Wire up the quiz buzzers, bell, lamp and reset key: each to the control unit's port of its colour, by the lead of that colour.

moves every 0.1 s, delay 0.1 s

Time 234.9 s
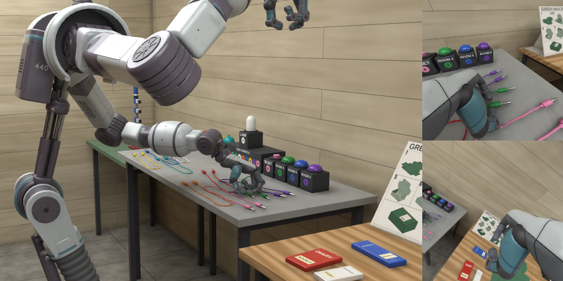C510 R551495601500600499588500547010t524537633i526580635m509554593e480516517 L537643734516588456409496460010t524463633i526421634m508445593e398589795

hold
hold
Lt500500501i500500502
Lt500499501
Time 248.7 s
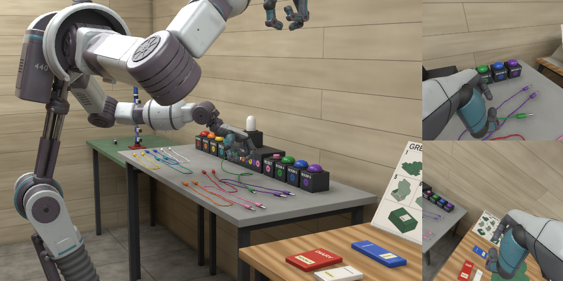C510 R551495601500600499588500547010t524537633i526580635m509554593e480515517 L533618769518589457409499459010t524464633i526420635m508446593e387572812

L503502491500506499500
hold
hold
hold
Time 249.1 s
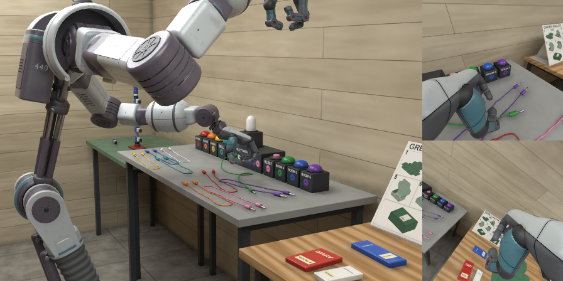C510 R551495601500600499588500547010t524537633i526580635m509554593e480515517 L534619764515589456405500468010t524464633i526420635m508446593e390573812

L503504490499498501500t500497500i500504500
L506510478499497502500t500499500i500501500
L509518466499496502500t501497499i501504499m500500498
L511524463499495502500t500499500i500502500m500500501
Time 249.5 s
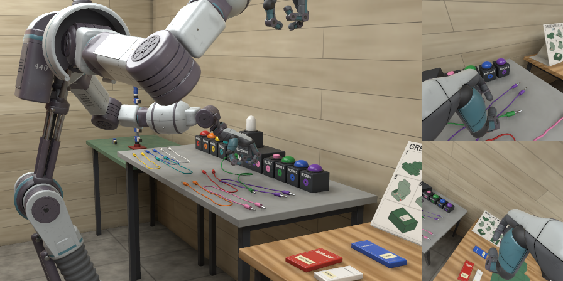C510 R550495601500600499588500547010t524537633i526580635m509554593e480515517 L536622758515588455406498466008t524462633i526422635m508446593e393577807

L508534471499496502500i500502500m500500501e512522478
L505538484t500496499i500505498m500500498e505517483
L501534495t500499500i500499500m500500501e500512489
L499526498i500499501m500500501e498510492
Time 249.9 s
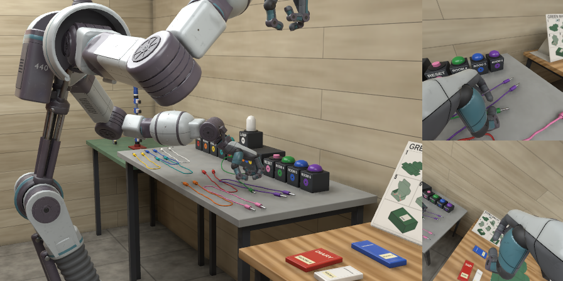C510 R551495601500600499588500547010t524537633i526580635m509554593e480515517 L539636748515588455408496462003t524459632i527426634m509446591e396585800

L500518501e498506495
L500515500e499505496
L500509500e499503498
L499505499e499502499
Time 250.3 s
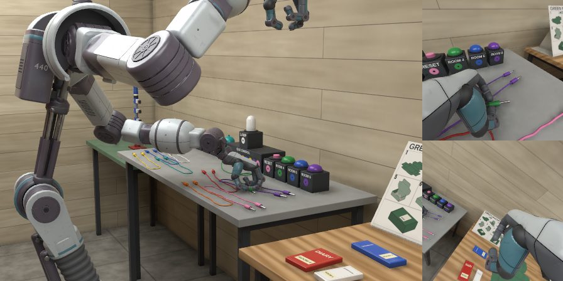C510 R550495601500600499588500547010t524537633i526580635m509554593e480516517 L539643748515588455408496462004t524460633i527425635m509446593e396587798

Li499498501e499501499
hold
Li500499501
L499503500t500499500i500499501
Lt500498500i500500501
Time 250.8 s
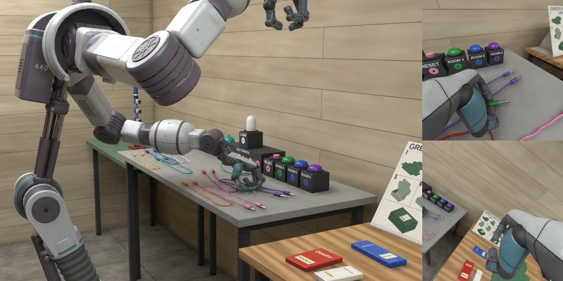C510 R550495601500600499588500547010t524537633i526580635m509554593e480516517 L539643748516588455408497462004t524460633i527424634m509446593e396587798

Lt500495500i500504501
hold
Lt500496500i500504500
L499502499t500499499i500502499m500500499
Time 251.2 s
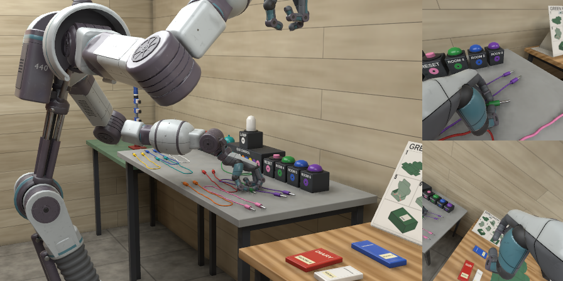C510 R551495601500600499588500547010t524537633i526580635m509554593e480516517 L539643748516588455408497462000t524456633i527426636m509446593e396587798

Lt500496498i501505498m500500497
Lt501492496i502509496m500501496
Lm500500496
L499501500m500500496
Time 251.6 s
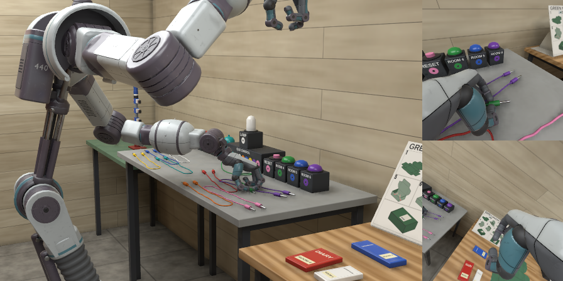C510 R551495601500600499588500547010t524537633i526580635m509554593e480516517 L539643748515588455408496462000t524455633i527428635m509446590e396587798

L499496500m500500496
L499490500m500500496
L500480500500499499500t501493497m500500496
L500472500t500496498i500504498m500500496
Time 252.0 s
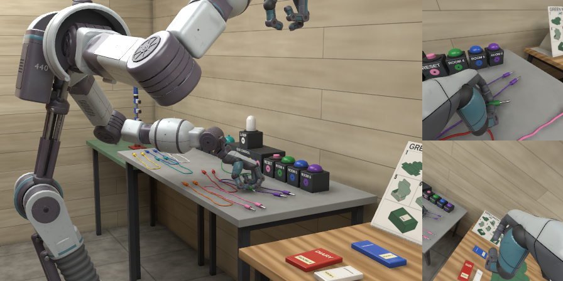C510 R551495601500600499588500547010t524537633i526580635m509554593e480516517 L539639748516588455408497461000t524455633i528428635m509446584e396586799

L499466500501500499500t500497499i500503499m500500496e501489510
L500463500501501498500m500499497e502487511
L500467500e502489509
L500474500500500499500m500499499e502493506
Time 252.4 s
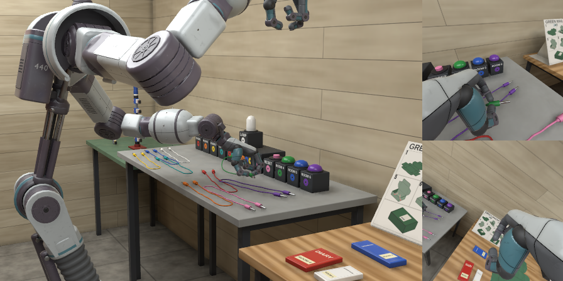C510 R551495601500600499588500547010t524537633i526580635m509554593e480515517 L539624748518588456408499461000t524456633i527427635m509445580e396582803

L500486500e501496503
hold
hold
hold
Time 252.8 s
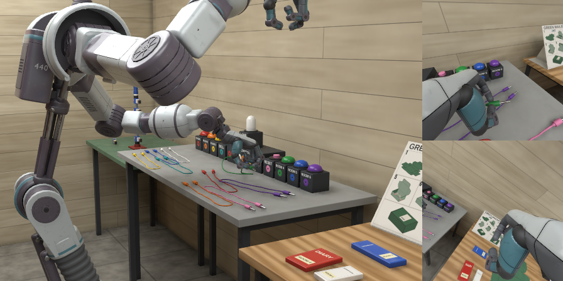C510 R551495601500600499588500547010t524537633i526580635m509554593e480515517 L539621748518588456408500461000t524456633i527427635m509444579e396581804

hold
hold
L500500502500496501500
L501500504500491502500
L501501506499486503500
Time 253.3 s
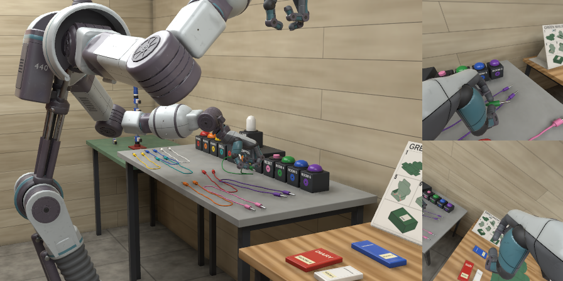C510 R551495601500600499588500547010t524537633i526580635m509554593e480515517 L539621749519588457409499458000t524456633i527427635m509444579e396582803

L501501507499483504500t501496498i501504498
L502502508498481505500t501495498i501505498
L502501508498480505500t501494497i501506497
L502502509498480505500t501493497i501507497e509509488
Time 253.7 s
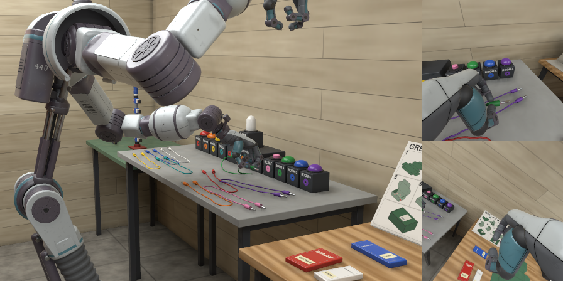C510 R551495601500600499588500547010t524537633i526580635m509554593e480516517 L540621752523588459420493440000t524456633i527428635m509444579e397586799

L502501508498480504500i501507496
L502501510498480504500t501492496i501508496
L502502509497480504500
L502502509497480504500t501491496
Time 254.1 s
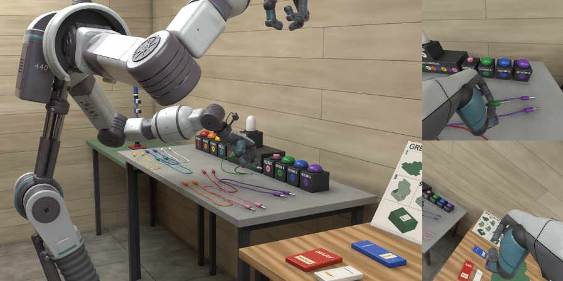C510 R551495601500600499588500547010t524537633i526580635m509554593e480515517 L541621755529588463441486421000t524456633i527428635m509444579e400590793

L502501508497480504500
L502501508497481503500e513506487
L502502508497480503500e513506487
L502502509496480503500e513506486
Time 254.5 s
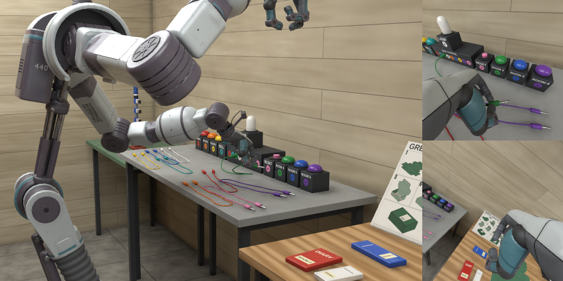C510 R551495601500600499588500547010t524537633i526580635m509554593e480515517 L542622759535588467466479408000t524455633i527428635m509444579e405594787

L502502508496480502500
L503502508496481502500
L502503509496480502500
L503502509495480501500
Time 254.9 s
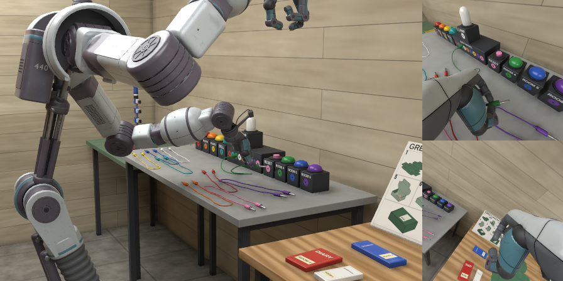C510 R551495601500600499588500547010t524537633i526580635m509554593e480515517 L543623764542587472497471404000t524455633i527428635m509444579e411597779

L503503509495480501500e513504485
L504503509496481501500
L505502510496481500500
L505505510496480499500
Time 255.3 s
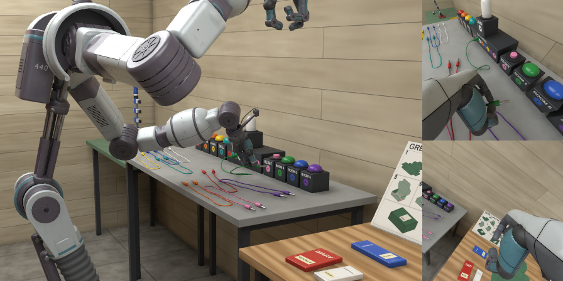C510 R551495601500600499588500547010t524537633i526580635m509554593e480515517 L545624768548585479524464410000t524455633i527428635m509444579e417599773

L506506510496480499500
L508507511496481499500
L511509512496482499500e516499487
L516515513497486499500
